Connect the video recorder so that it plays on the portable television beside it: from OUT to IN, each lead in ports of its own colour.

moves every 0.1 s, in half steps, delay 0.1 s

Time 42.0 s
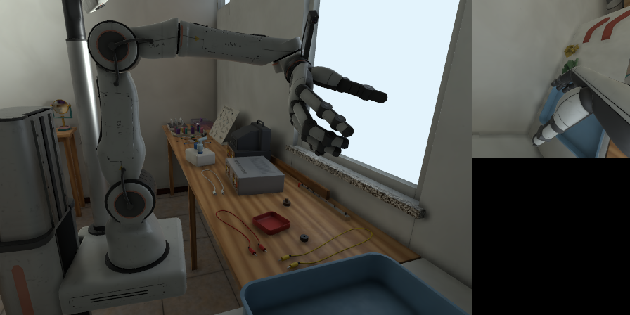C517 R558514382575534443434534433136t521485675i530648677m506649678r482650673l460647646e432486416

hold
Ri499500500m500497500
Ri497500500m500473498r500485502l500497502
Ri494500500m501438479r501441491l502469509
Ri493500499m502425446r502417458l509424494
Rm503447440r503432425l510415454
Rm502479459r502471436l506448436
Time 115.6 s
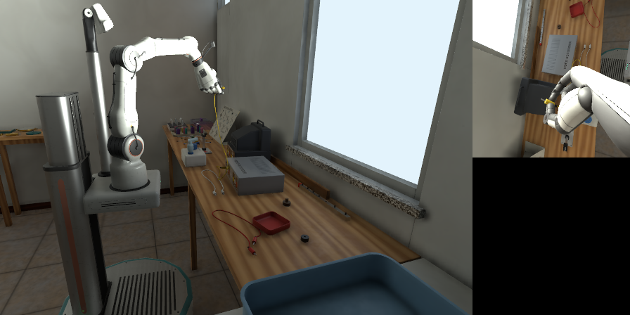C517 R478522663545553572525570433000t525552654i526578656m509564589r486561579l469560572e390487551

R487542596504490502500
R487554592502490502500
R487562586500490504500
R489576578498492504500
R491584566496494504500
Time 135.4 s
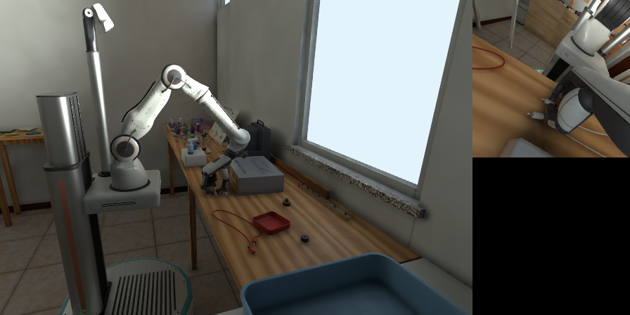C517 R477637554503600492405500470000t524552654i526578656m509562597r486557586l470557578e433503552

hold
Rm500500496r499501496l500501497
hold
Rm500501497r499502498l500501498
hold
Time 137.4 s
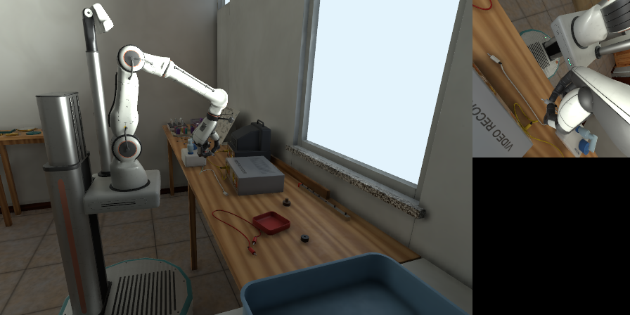C517 R469597601521584550424546454000t524553654i526578656m509564589r486560580l469559573e393487543

R507462600514472488500
R513468600510472488500
R519474602508472486500
R523478604506474484500
R523484606504474482500
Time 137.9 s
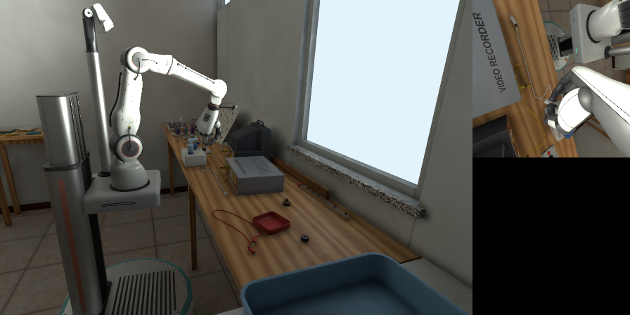C517 R472587629516577562444558441000t524553654i526578656m509564589r486560580l469559573e400489551

R523492606500476480500
R520500608498476478500
R514508610496476478500
R506518608494476476500
R497526604492478476500
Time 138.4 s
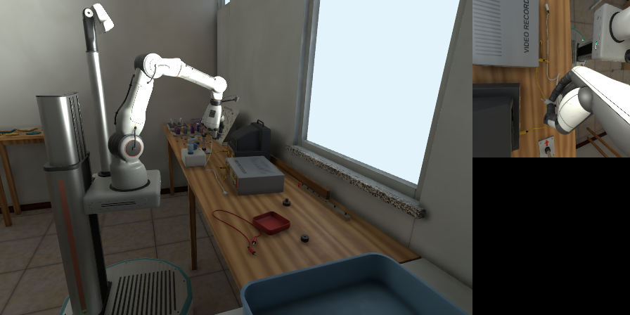C517 R477587658515577562470563429000t524553654i526578656m509564589r486560580l469559573e408495568

R489536602490478474500
R485548598488478472500
R479562588486478472500
R477572576486480472500
R477578558486482474500
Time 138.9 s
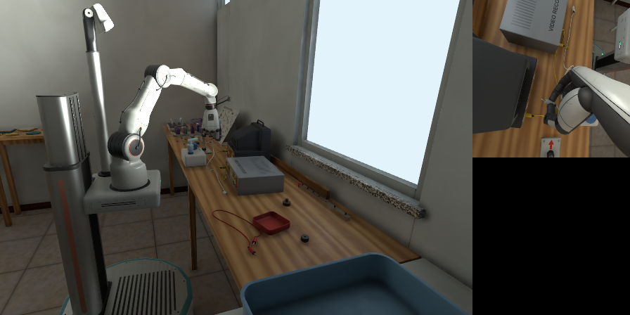C517 R473600684520581555500556417000t524553654i526578656m509564589r486560580l469559573e409508589

R479578538484486478500
R484562518488490482500
R488544508492492486500
R492522500496494492500
R496508498498498496500
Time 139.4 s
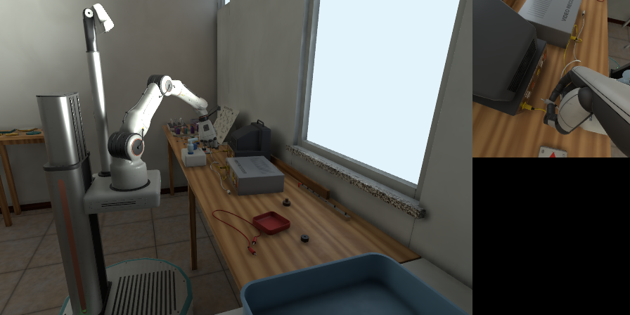C517 R469616692528583548518545412000t524553654i526578656m509564589r486560580l469559573e406515599

hold
R500500498
hold
hold
R508508498498498510500
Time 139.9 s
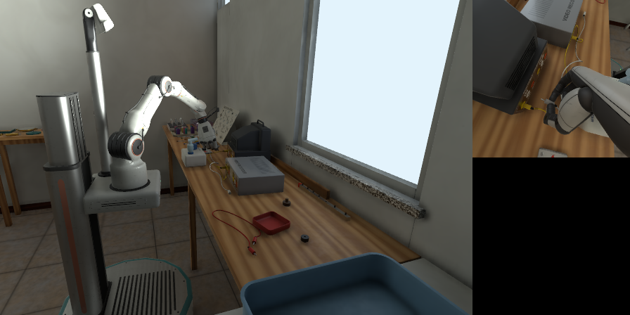C517 R469617692528583548519544412000t524553654i526578656m509564589r486560580l469559573e406516599

R516520500496496522500
R526530500494496530500
R530532502494494534500
R534530502496494530500
R536524503498496522500
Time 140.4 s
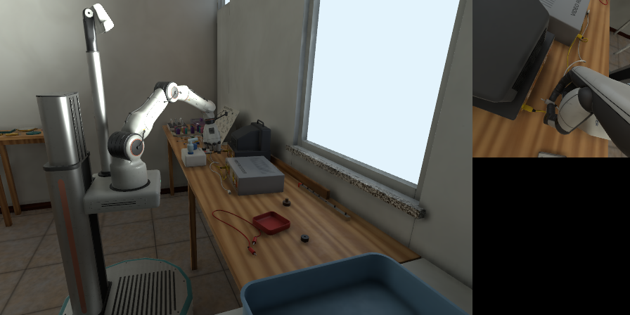C517 R474624693507589544512543411000t524553654i526578656m509564589r486560580l469559573e417528604

R530514504
R522504502502500502500
R512498500
R508496500
R506498500
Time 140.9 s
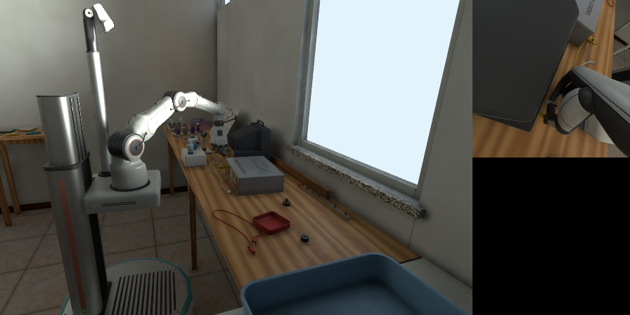C517 R480627694500590544510544411000t524553654i526578656m509564589r486560580l469559573e422534606

R506498500
R504498500
R504496500
hold
hold
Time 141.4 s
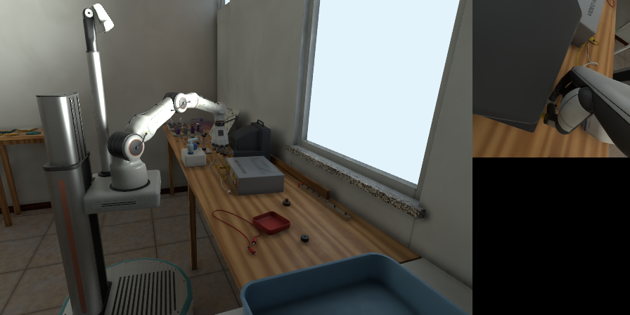C517 R481627694500590544510544411000t524553654i526579656m509564589r486560580l469559573e423536607

hold
R502498498
R504498500
hold
hold
hold
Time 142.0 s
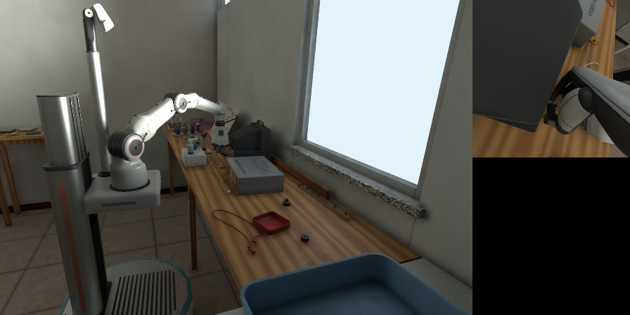C517 R482627694500590544510544411000t524553654i526579656m509564589r486560580l469559573e423536607

R506496498500504498500t504521489i504479487r499501499
R510496500502510496500t504523488i505478486
R512498502502512494500i504477486
R512498502502512494500
R514498502500512494500
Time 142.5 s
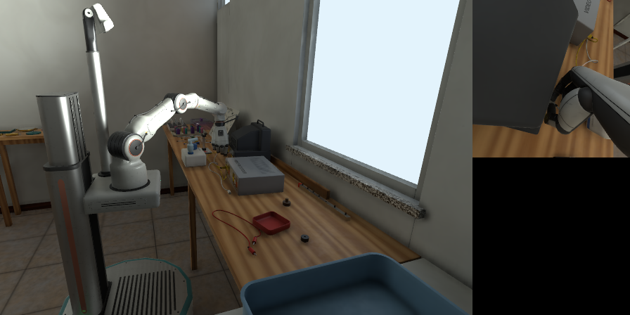C517 R483627695507589544503544410000t522554653i527579656m509564589r485561580l469559572e423537607

R518496502500512492500
R522496504502512492500
R522496504502510494500
R522498502502506496500
hold
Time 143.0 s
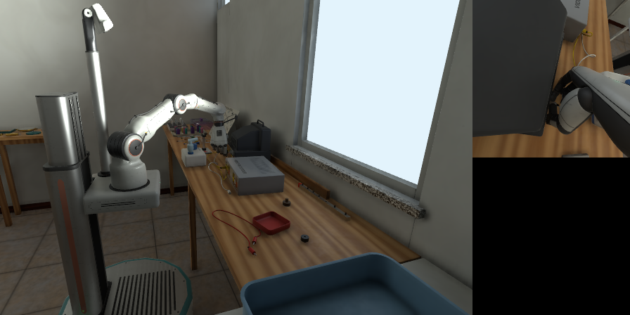C517 R484627695515589544496545411000t519555653i527579656m509564589r485561580l469559572e422538608

hold
hold
R514496498500492496500t508518491i503480489l500500499
R510496496498486492500t508514493i502484491r500501499
R506496494496482492500t508511495i502487493
R502496494498484492500t507509496i502488494
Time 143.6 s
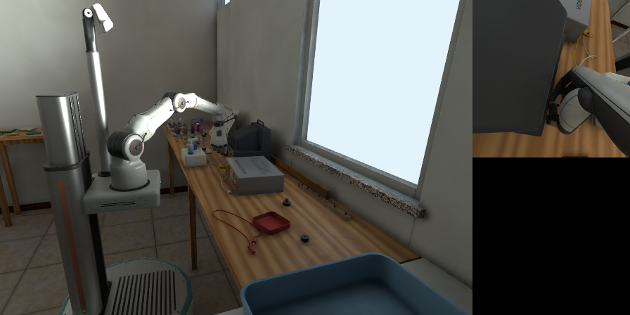C517 R484627695516588544503544410000t518554653i526579656m509564589r485561579l468559572e420534607

R502496494498490496500t507508496i502490495
Rt506508497i502491496
R502498496500498500500t505507497i502492496
Rl501500501
Rt504507497i501493496
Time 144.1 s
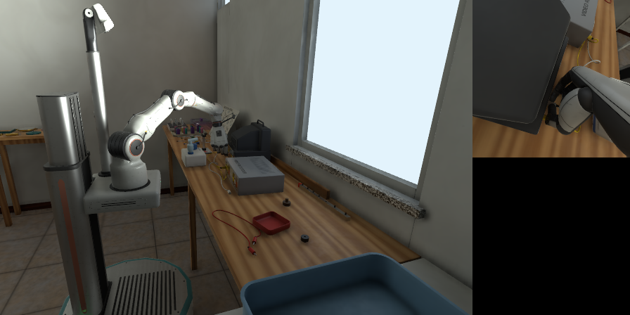C517 R484627694515588544510543410000t521553654i527579657m509564589r486561579l468559572e419532606

R504498498500502500500t504509496i501491495m500500501r500500501
R506498500500504502500t505517492i503484491m500499502r500499502l501499502
R510498500502508504500t506523488i505478486r500499501l501499501
R514498502502510504500t506523487i501478486
R516496502502510504500t507524487i499478486m500501499r500501499l500501499
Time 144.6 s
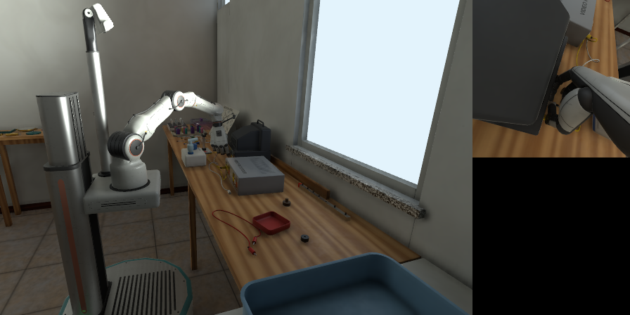C517 R485627694515588544505544410000t518554654i529578656m509563590r486560581l469559573e421535607

R514498502502510504500i504477485
R516498500502510504500r500501499
R516500500502506502500
hold
hold
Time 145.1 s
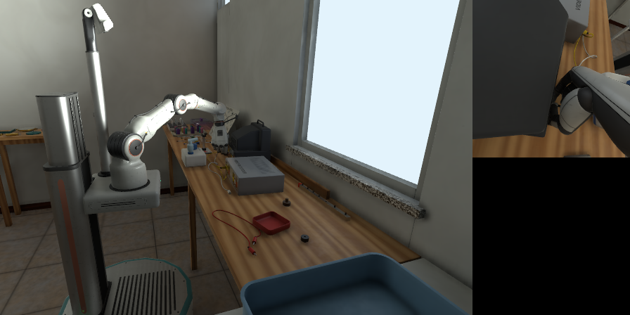C517 R486627695516588544497545411000t516554653i526578657m509564589r486561580l468560572e423538608

hold
R504498498500496498500t511521489i505478486m500500499r500500499
R500498496498490496500t510517492i504482489
R498500496498488494500t509514494i503485492
R494500496498488494500t509512495i503487493
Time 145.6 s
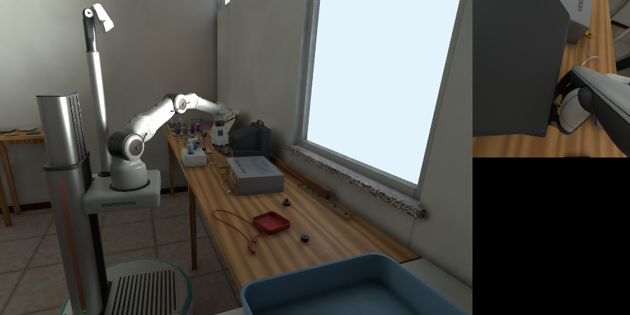C517 R486627695516588544502544410000t517554653i526578657m509564589r486561579l468560572e421536607

R492498494498488494500t508511496i502489494
R490500494498490496500t507510496
R492500496498494498500t505509496i501491495
hold
Rt503509496i502492496
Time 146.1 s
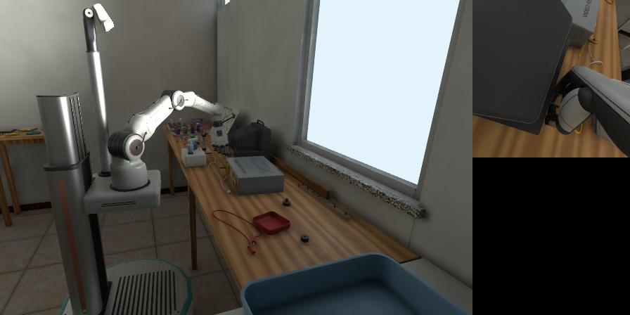C517 R485627694516589544511542410000t521552654i526578657m509564589r486561579l468560572e420533607

Ri501492496
Rt502506497i501494497
R494500496t500502499i500498499
Rt500499500i500501500
R492500498t500499500
R490498496t500499500i500502500
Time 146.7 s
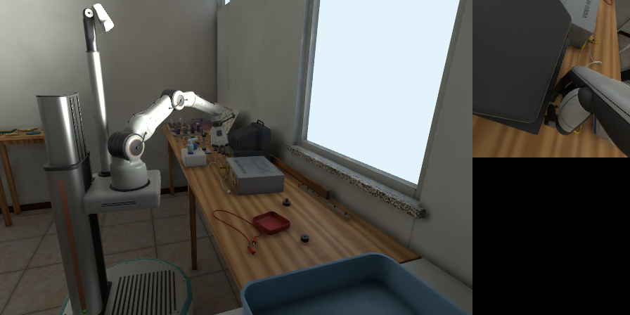C517 R485627694516589544511542410000t522550655i527579657m509564589r486561579l468560572e419532606

R488482486500498500500t500498500i500503500
R488462470498496498500t500495500i499508500m500499503r500499502l500499502
R489444444494492496500t501493500i498509500m500499508r500500505l500500504
R489438418490490496500t502496500m500499508r500499506l501498504
R493440402490488496500m499500509r500499504l502497508
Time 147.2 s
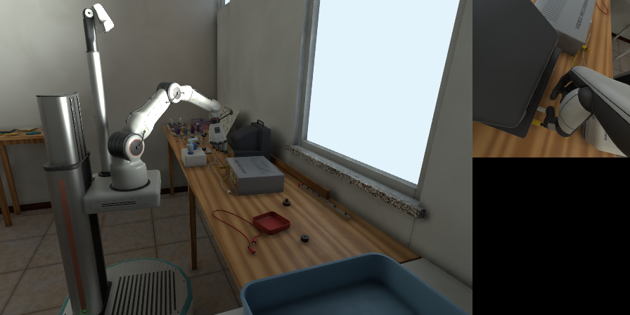C517 R482617683515590542517539410010t523544655i525589657m509563596r486561584l468559576e415518598

R497448398488488496500m499499508r500496506l501498505
R501456396488488496500t501500500m500500503r500498507l500501504
R501462396488488496500m500500503r500498505l500500502
R500468392488490494500m500500503r500500503l501499503
R500474390488492494500r500500502
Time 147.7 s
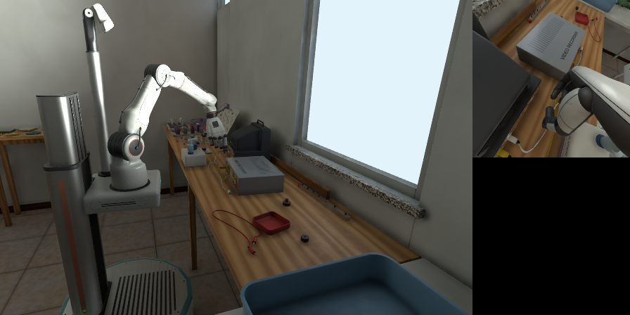C517 R481606655515592536530530409011t524544655i525590657m509562603r486557592l469556583e408500578

R502480390486492496500m500500502
R502486388486492498500
R502492386486492498500
R502498388486492498500
R502504388486494498500
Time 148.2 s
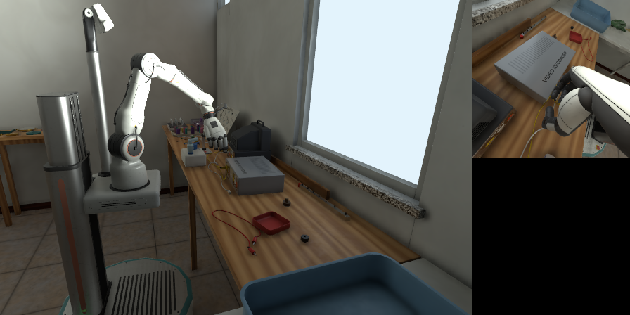C517 R482603625514595527539520410010t524544655i525590657m509562605r486557594l470556584e400491561

R502508388486496498500
R502512390486496500500
R502520390486496502500
R502526392484498504500
R503532394484498504500
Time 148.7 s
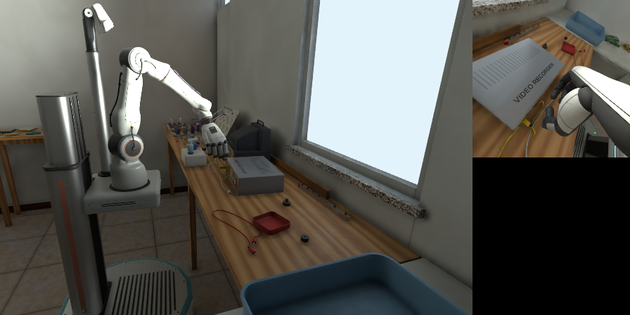C517 R482608595512598517543511410010t524544655i525590657m509562605r486557594l470556584e395488550

R505538398484498506500
R505546400482500508500
R505550412482500510500
R503550426486502510500
R503544448488502508500
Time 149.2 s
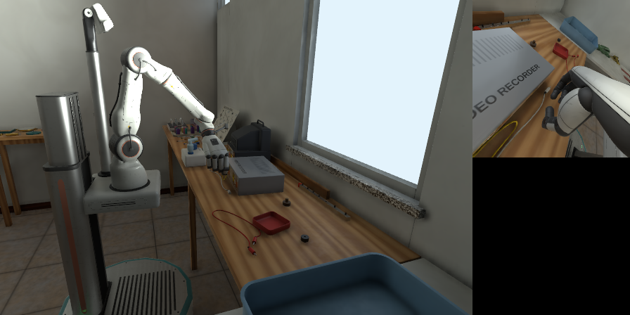C517 R483621571503600505543503410010t524544655i525590657m509562605r486557594l470556584e399488549

R502534470490500506500
R502520488
R502510494496500502500
hold
hold
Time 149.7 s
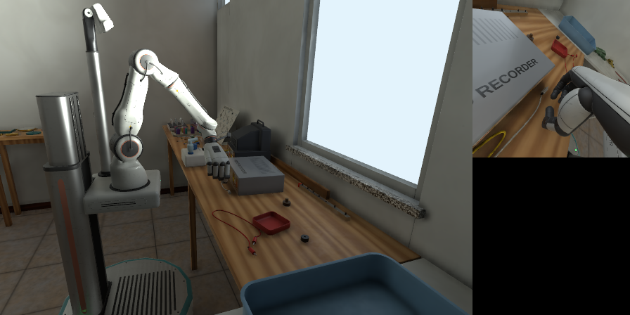C517 R483626566499600500543500410010t524544655i525590657m509562605r486557594l470556584e404490552

hold
R500504510500508498500
R500512520500518498500
R502518530500524500500
R502520532500524500500
R502520532502520500500
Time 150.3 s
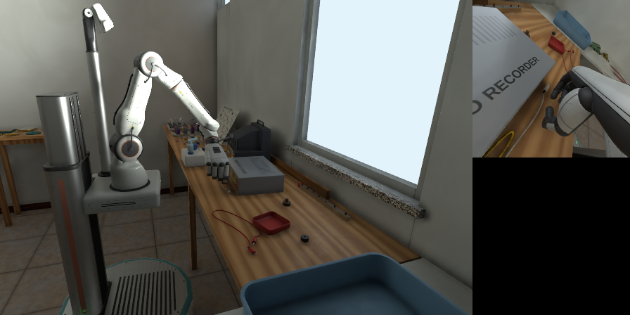C517 R484629571500600500531500405010t524544655i525590657m509562605r486557594l470556584e411493558

R502522526502514500500
R502522514
R500522506
R498516500
R500512498
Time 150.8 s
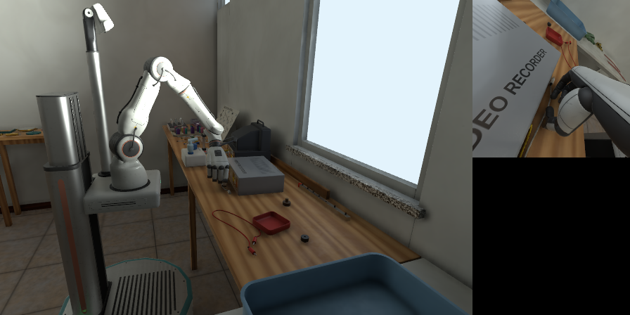C517 R484635576500600500523500403010t524544655i525590657m509562605r486557594l470556584e416496563

hold
hold
Ri500499500
hold
R498500500
R488500502t500501500
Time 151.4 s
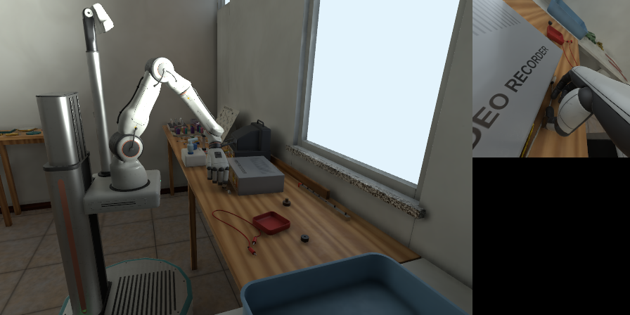C517 R484636576500600500523500403010t524544655i525590657m509562605r486557594l470556584e416497564

R476502504
R462502507
R452500509
R446500509
R446500509
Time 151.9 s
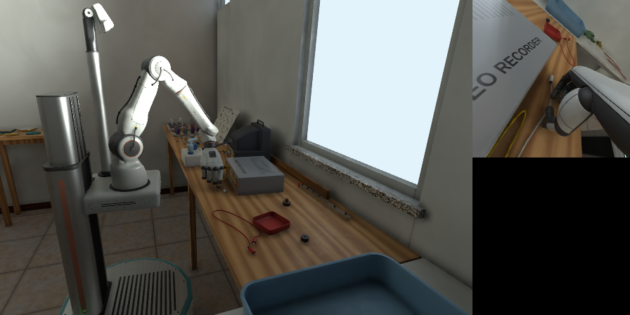C517 R474636579501600500523500403010t524544655i525589657m509562605r486557594l470556584e411495563

R450502507500500502500
R456502507i500498500
R466500506500500502500
R476502502
R486502500
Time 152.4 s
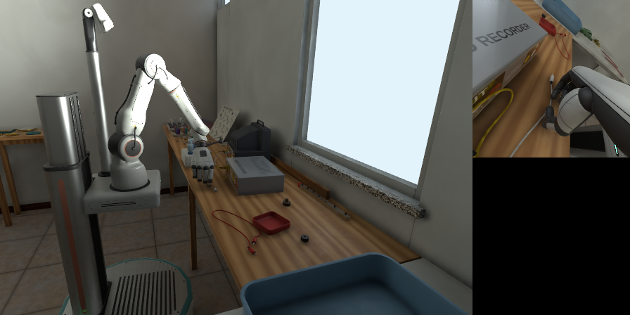C517 R464636581501600500523500403010t524544655i525589657m509562605r486557594l470556584e407493563

hold
hold
hold
hold
R500498498i500499500
hold
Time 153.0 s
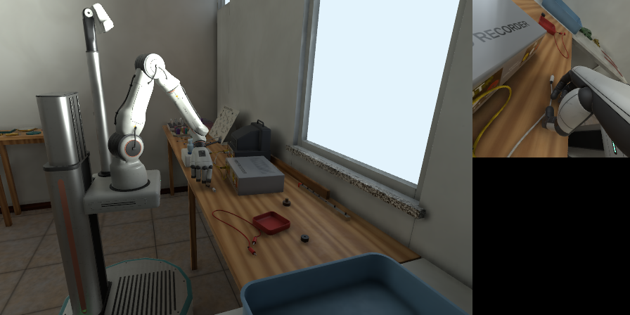C517 R464636581500600500523500403009t524544655i525589657m509562605r486557594l470556584e406493563

hold
R500494498
R498478496504502496500
R498462496508506492500i500500499
R500458494510518490500i500501500
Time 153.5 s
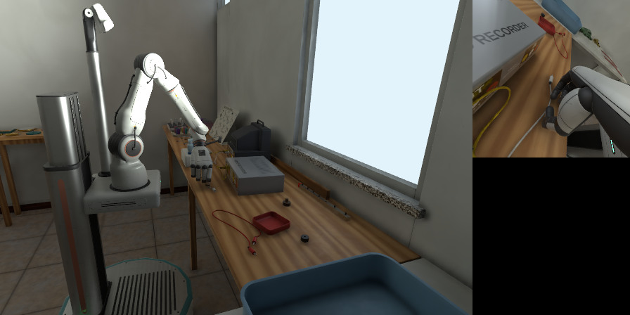C517 R464633581502600502522501402009t524544655i525588657m509562605r486557594l470556584e403491559

R502464492508530492500
R504470492508536494500
R504474494506536494500
R502476492504536494500
R504476492506538496500
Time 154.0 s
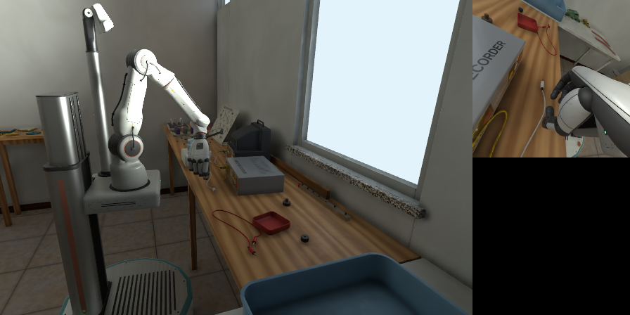C517 R465624579511599507493508401010t524545655i525589657m509562605r486557594l470556584e400489554

R506478490506538498500
R508478490504538498500
R508480488504538498500
R508482486504538498500
R508484486502538500500
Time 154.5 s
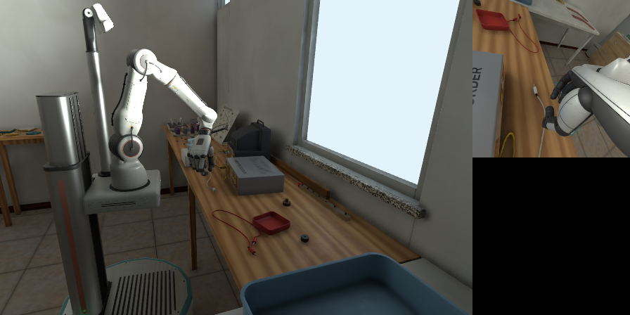C517 R467618577517598507459513410010t524545655i525589657m509562605r486557594l470556584e402489553

R512486486502536500500
R514492486502536502500
R512500484500538504500
R512508486498538504500
R512514488498536506500
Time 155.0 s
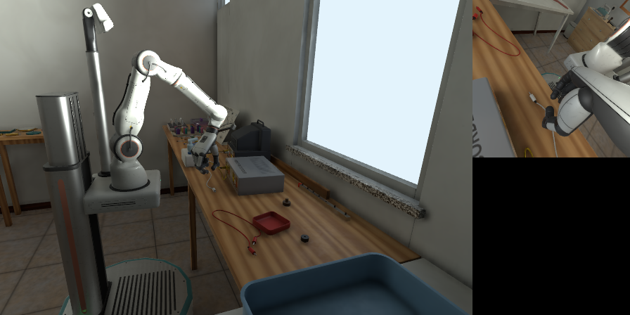C517 R470617573516599501429513430010t524545655i525589657m509562605r486557594l470556584e409491553

R510518490498536508500
R508520492496536510500
R508520492496532510500
R508520494498528508500
R506524494498520506500
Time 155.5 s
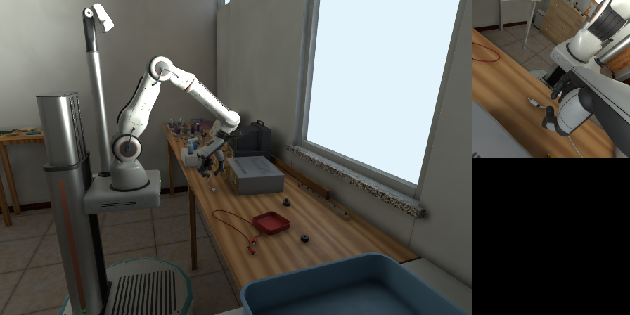C517 R472622570507600494410504457010t524545655i525589657m509562605r486557594l470556584e422497556

R502524496498510506500
R500516498498504504500
R500508498
hold
hold
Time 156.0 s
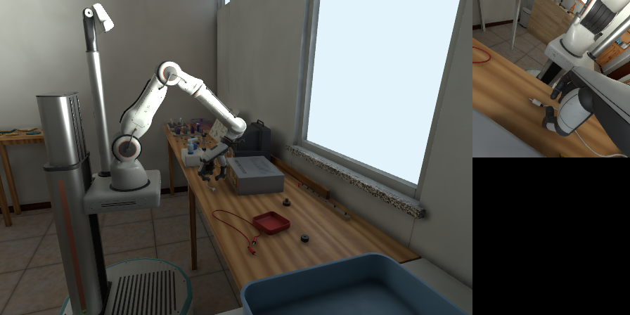C517 R473627570502600492407499464010t524545655i525589657m509562605r486557594l470556584e427500557

hold
R502504492
R504512484500502500500
R508518476
R510520474500504500500
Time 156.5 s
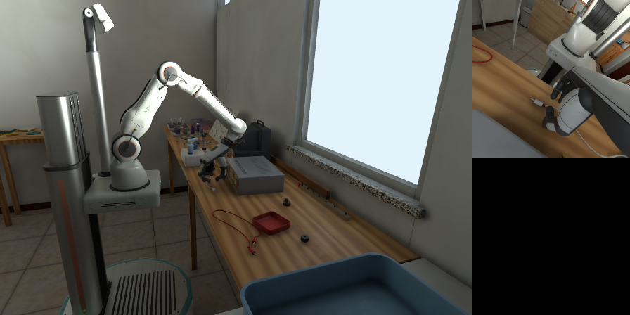C517 R474629568502600492406499465010t524545655i525589657m509562605r486557594l470556584e428501557

R508522478
R504526484
R502522492500500498500
R500520496
R498514498
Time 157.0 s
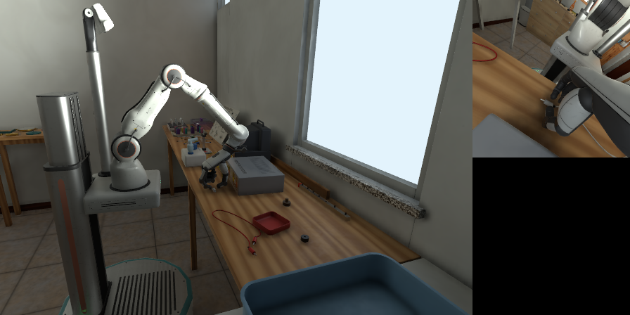C517 R476635564503600492406500466010t524545655i525589657m509562605r486557594l470556584e432503557

R498510498
R498504498
hold
hold
Rt500505500i500495500
hold
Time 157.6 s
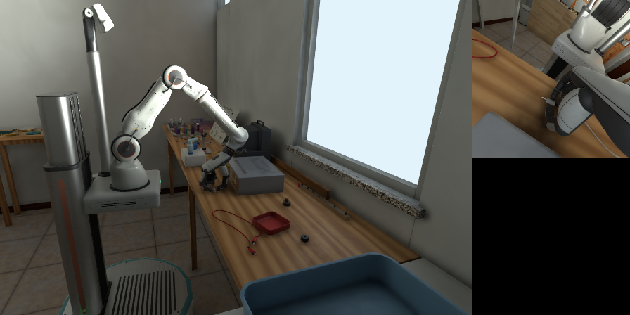C517 R475637563503600492406500466009t524545655i525589656m509562605r486557594l470556584e433504557

Ri500495500
R500500500t500503500i501495500
Ri501495500
Rt500502500i501495500
Rt500499500i499500500
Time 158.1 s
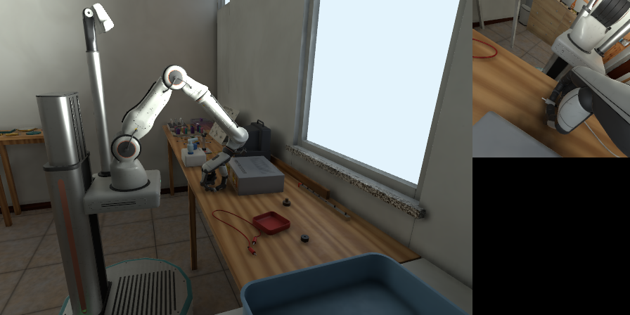C517 R476637564503600492406500466000t524551655i526582657m509562605r486557594l470556584e433504557

Rt501504497i501495497m500500498r500500498l500500499
Rt502511494i502490494m500499495r500500496l501500496
Rt502515493i503486492r500500496
R498500498m500500495r500500496l501501496
Rt501514494i502486493m500500495r500500496l501501496
